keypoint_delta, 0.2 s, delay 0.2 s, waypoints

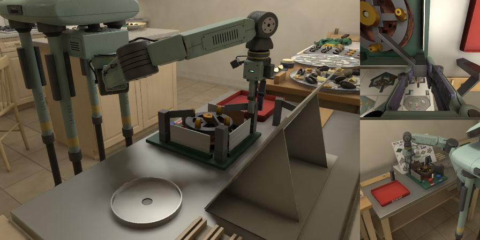R 226 326 847, 0 100 1, 60 0 80, 26. Base. Camera 445, -1 40 92, 100 2 0

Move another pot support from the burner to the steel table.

R513440510505500510497501489 B500500500
